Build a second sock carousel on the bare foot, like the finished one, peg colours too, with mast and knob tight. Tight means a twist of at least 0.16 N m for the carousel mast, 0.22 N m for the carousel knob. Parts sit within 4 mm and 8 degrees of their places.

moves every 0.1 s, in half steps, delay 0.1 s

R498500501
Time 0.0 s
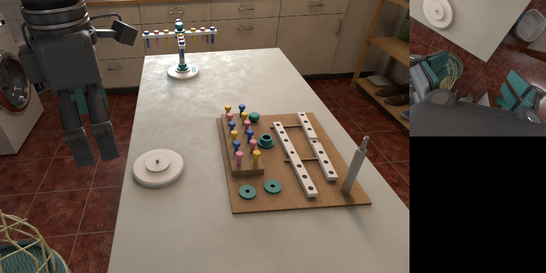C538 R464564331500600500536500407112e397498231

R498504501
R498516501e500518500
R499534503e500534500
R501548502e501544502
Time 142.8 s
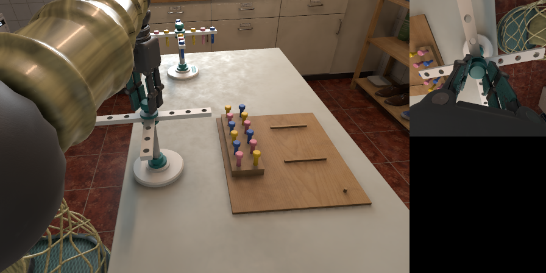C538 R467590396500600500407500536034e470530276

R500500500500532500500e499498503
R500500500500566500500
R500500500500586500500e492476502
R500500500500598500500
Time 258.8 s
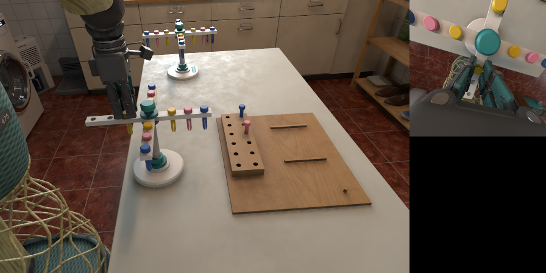C538 R453595395500600500511500401017e444478291

R501504502
R501500502500500500513
hold
hold
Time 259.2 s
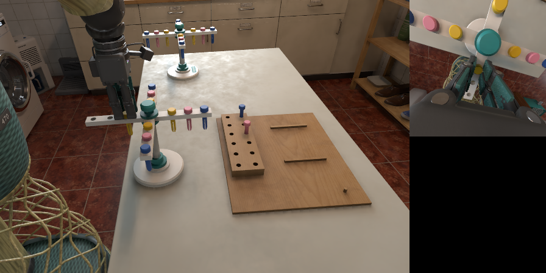C538 R453595395500600500511500401022e444478291

hold
hold
hold
R498478501
R500458500e484494481
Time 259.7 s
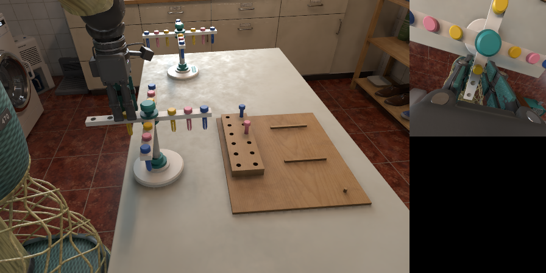C538 R453595395500600500511500401030e444478291

R503448501e483494480
R510450506e486494485
R534458515500492500500e502504496
R556468525500482500500e520516507
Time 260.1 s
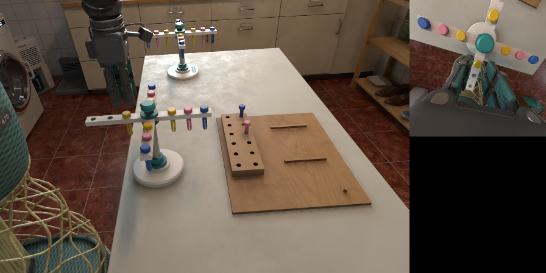C538 R455584396500600500512500401030e440476287

R566480526498474501500e531524514
R563490526498468501500e537528516
R561492525500464500500e536530514
R558494524501464497500e534528515
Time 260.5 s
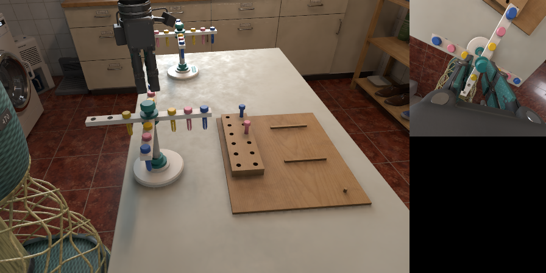C538 R469580401499600500533500405030e446481290

R555498523501464497500e532530516
R556500525500464500500
R558504524500464500500
R558506524500464500500
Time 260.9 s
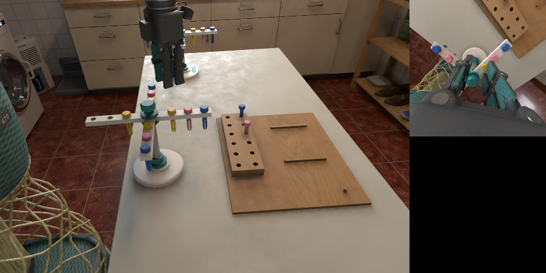C538 R482579406499600500557500418030e454488293

R557510522501464497500e534536519
R555514523501464497500e534538519
R554518522500464500500e532538523
R555520523500464500500e530538524
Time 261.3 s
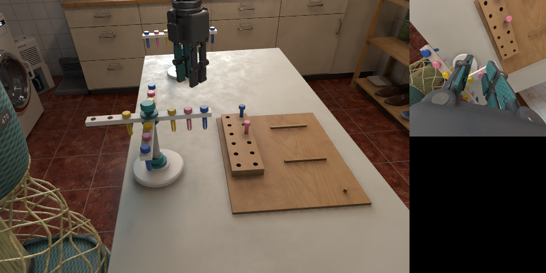C538 R494582411500600500578500437030e461495298

R553524523499464498500e530536524
R549528520501464497500e528536525
R549532520502464499500e527538523
R549534520500464500500e526542522
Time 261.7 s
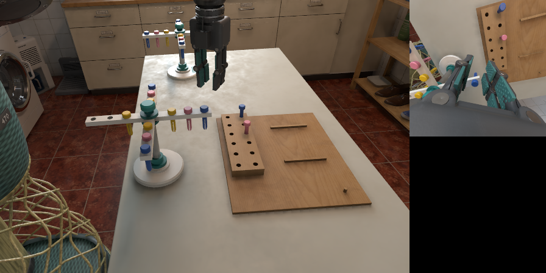C538 R507588417499600500593501464030e470506305

R546538519499466498500e526540524
R546544519501466497500e524542525
R546548519502466499500e524544525
R548552518500470500500e523546528
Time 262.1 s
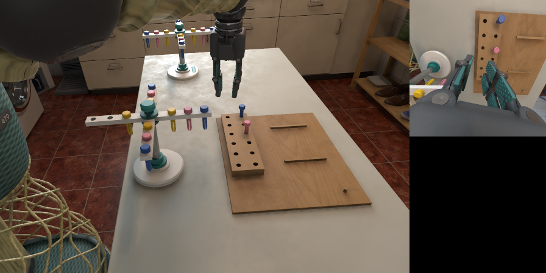C538 R517596420500600500599500487030e474513309

R546558519499476498500e523544531
R543562519499482498500e522546529
R538558517502486499500e519542528
R533554513502492499500e515538521
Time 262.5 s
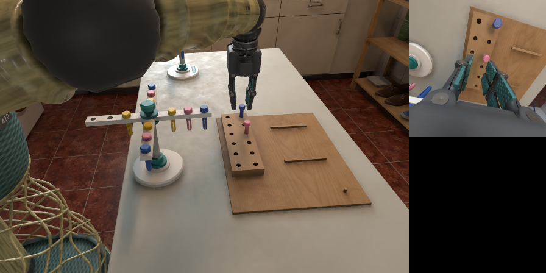C538 R528611425499600500600501505030e480526318

R524544509501496497500e512532516
R515536505
R506524503
R503516501
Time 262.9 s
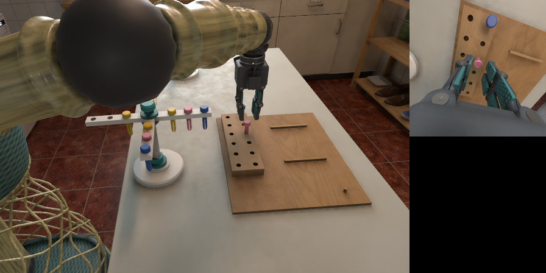C538 R532618426500600500600500507030e482530320

R501508502
hold
R500500500
hold
hold
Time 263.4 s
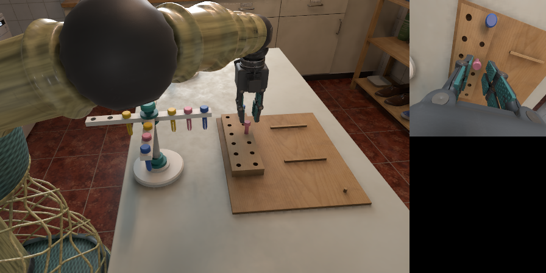C538 R532620426500600500600500507030e482531321

hold
R497508499
R497518499
R497524499
R498522501
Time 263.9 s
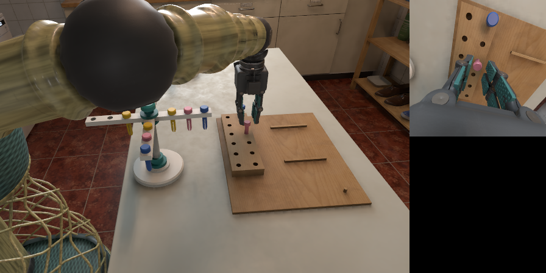C538 R532622426500600500600500507030e482532321

R500512500
R500502500
hold
R498500501500500500470
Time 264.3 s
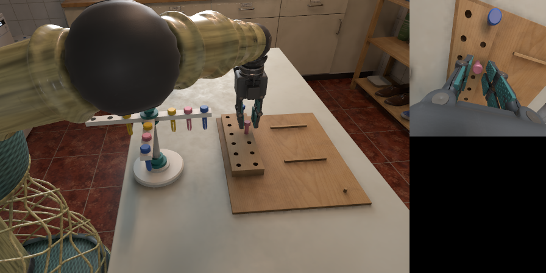C538 R532625426500600500600500507030e483533321

hold
R500500500
hold
hold
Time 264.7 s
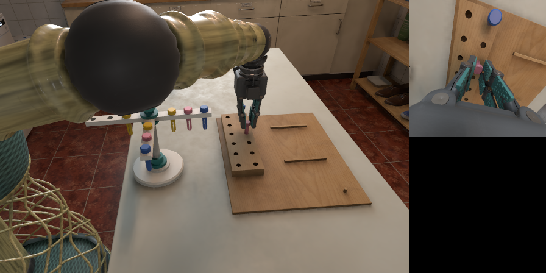C538 R532625426500600500600500507017e483533321

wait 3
R500480500e499496498
R498460501e495484496
R492442498e491472489
R483432494500504500500e487462486
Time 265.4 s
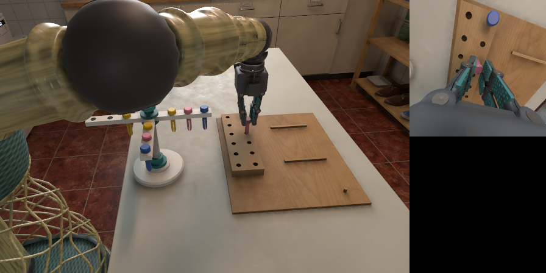C538 R531619426500600500600500507017e482530320

R467426487500514500500e483454475
R453424483498524501500e477446469
R448430482498530501500
R449438484501534502500
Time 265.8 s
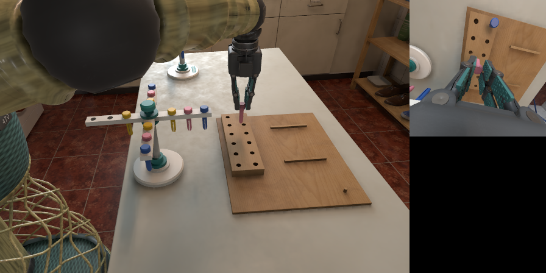C538 R523604423501600500600499494017e477518314

R452444484501536502500
R453446483499536503500e476456475
R450444483499536503500e474456476
R450444483500536500500e472454475
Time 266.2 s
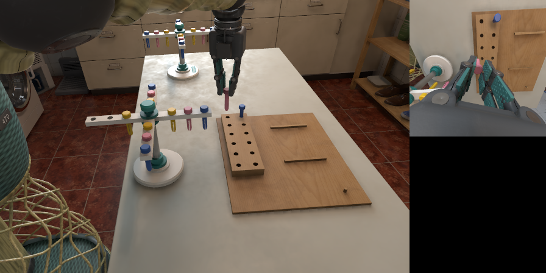C538 R513591419500600500595500468017e471507308

R450444483500536500500
R450446483501536502500
R450450483499536503500
R448452482498536501500e464456477
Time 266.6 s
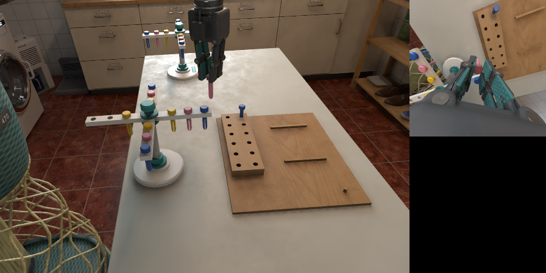C538 R503581416501600501584500446017e465499303

R442456480500536500500e464460474
R439460478501536502500e461458472
R438466476499536503500e460458475
R438472476498536501500e460462475
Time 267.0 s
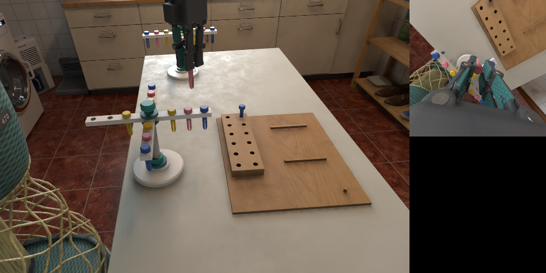C538 R489570410500600500564500423017e454487296

R436480477500536500500e460464475
R431484477501536502500e457464474
R429490474501534502500e455466475
R427498473498534501500e456468477
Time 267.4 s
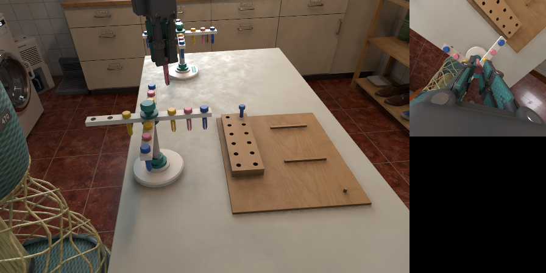C538 R476566406501600500543500410017e447481292

R424508473498532501500e459472477
R425514474501526502500e462474478
R427522473501522502500e467480480
R431530473499518503500e474486483
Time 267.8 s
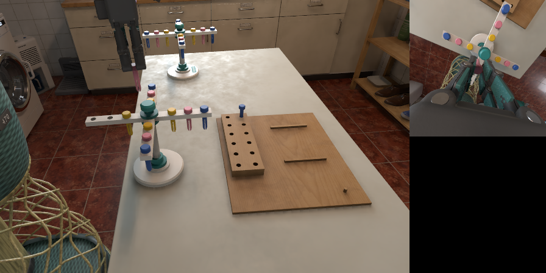C538 R460567400501600500521500402017e438474287

R439536478498510501500e481492488
R452534484500506500500e490494494
R466532490
R479526491
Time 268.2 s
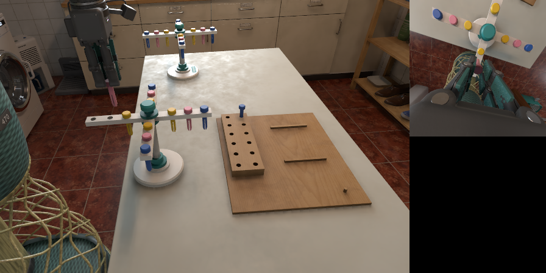C538 R445576394501600500511500401017e433471284

R488520495
R496514500
R498508501
hold
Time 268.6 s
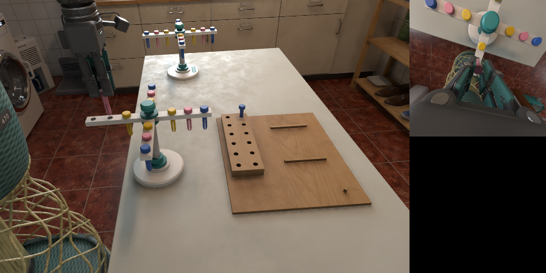C538 R443580394500600500511500401017e433471285

R500500500
hold
hold
R500504500
R499510498
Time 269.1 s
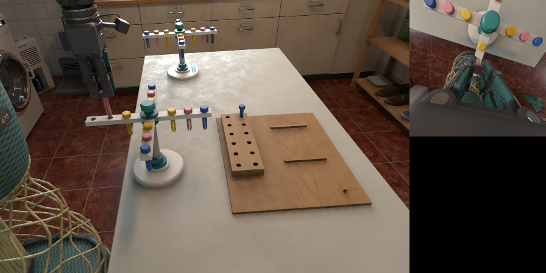C538 R443580393500600500511500401017e434471285

R498518501
R498524501e514508508
R500528500
R500532500
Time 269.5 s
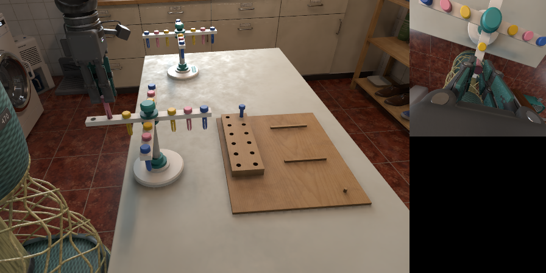C538 R443584393500600500511500401017e435472286

R501538502
R501540502
R500540500
R500540500e520512514
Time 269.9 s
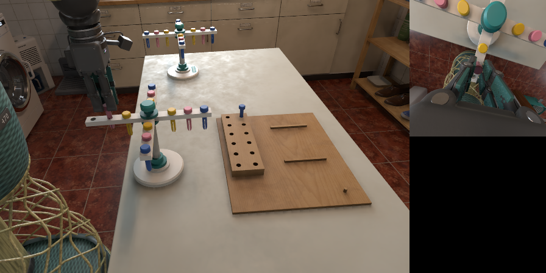C538 R443590393500600500511500401017e438473289

R500536500
R500532500
R500524500
hold
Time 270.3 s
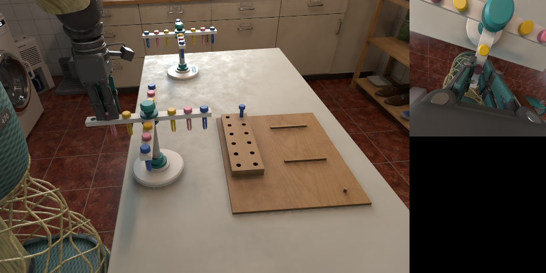C538 R443595394500600500511500401017e440474291

R500504500
R500500500500500500513
hold
hold
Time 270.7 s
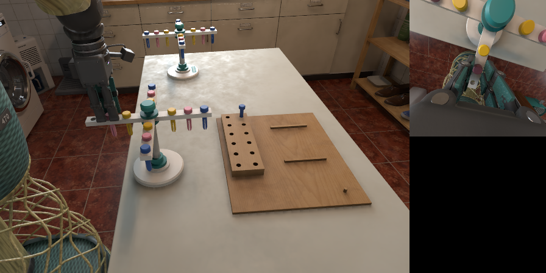C538 R443595393500600500511500401030e440474291

hold
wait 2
R501478502
R505458504e489498481
R520450514500494500500
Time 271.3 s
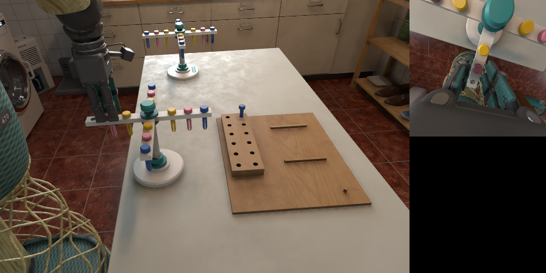C538 R444592394501600500511500401030e438473289

R540450525498488501500
R557460538498478501500
R565472543500468500500e538528517
R566480542500464500500e544536520
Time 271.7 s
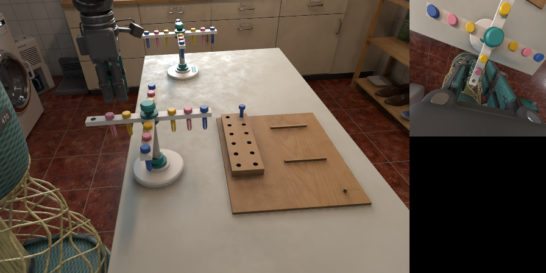C538 R453582400500600500524500403030e443477291

R565486541500464500500e542532524
R564490542500462500500e539530528
R562494543502462499500e539530531
R562504543501464497500e540534532
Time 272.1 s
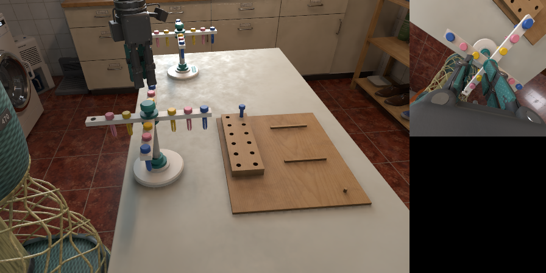C538 R467579409499600500550500414030e452484297

R562512538499464498500e541538534
R562520538500464500500e542540536
R561526541502464499500e542542536
R557532538501464497500e539542535
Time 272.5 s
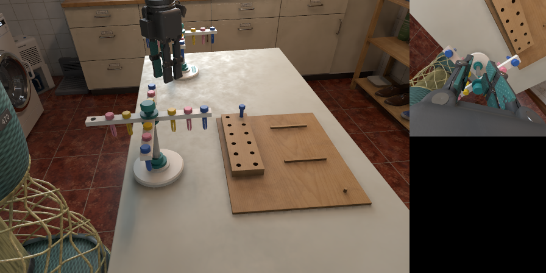C538 R481582418499600500572500431030e461493305

R556534537501462497500e536544537
R556536537502462499500e534544538
R556536537500464500500e534546538
R556536537499464498500e534548538
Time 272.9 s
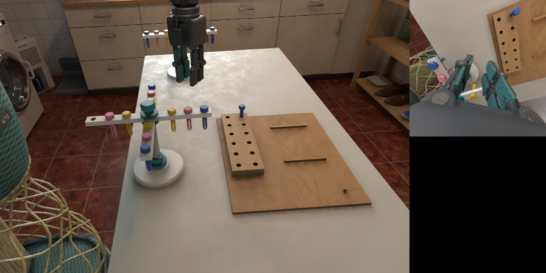C538 R494590426499600500589501454030e469503314

R556538537501464497500e530548540
R556538537502464499500e528548539
R557538538502464499500e525548543
R563542540501466497500e524550546
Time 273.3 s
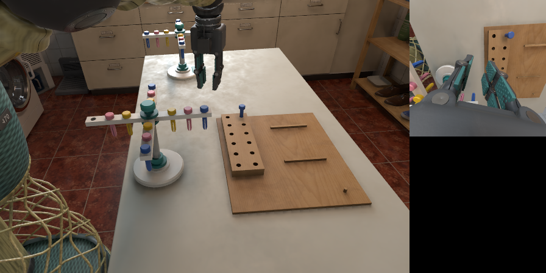C538 R507598434499600500598501480030e476514323

R564544542499470498500e523552551
R561548541499476498500e521552552
R558550540501480497500
R552548534501486497500
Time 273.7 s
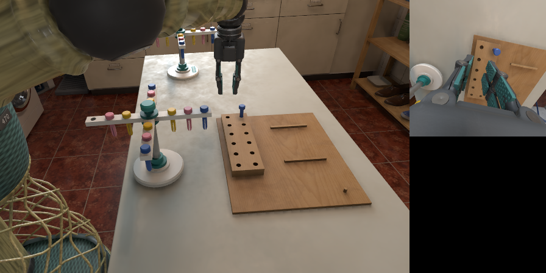C538 R520608443499600499600501501030e480525334

R545546529502492499500
R533540520
R521532513e506526518
R511522507e505522509
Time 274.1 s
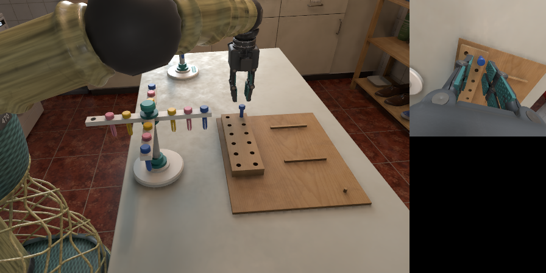C538 R529617448499600500600501507030e482533342

R505514504
R501508502
hold
hold
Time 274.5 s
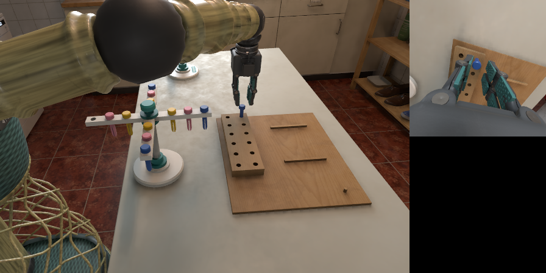C538 R530620449500600500600500507030e483535342

R497510499
R496520500
R497524502
R498520501
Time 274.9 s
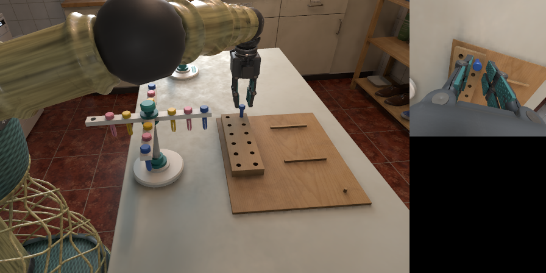C538 R530623449500600500600500507030e483536342

hold
R500502500
R500500500500500500470
hold
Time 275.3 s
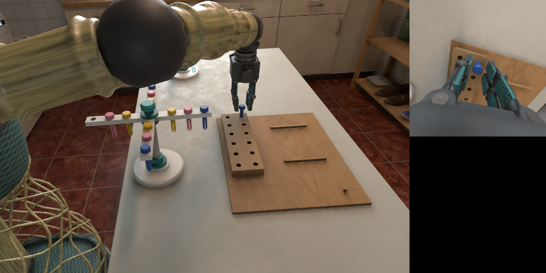C538 R530625449500600500600500507030e483537343

hold
hold
hold
hold
R500480500
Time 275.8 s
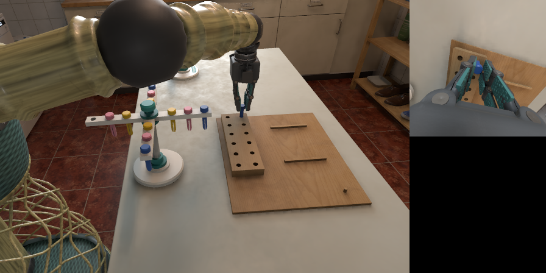C538 R530625449500600500600500507017e483537343

R498460501
R491444496e494472490
R482438489500502500500e492466479
R464434477500510500500e488452463
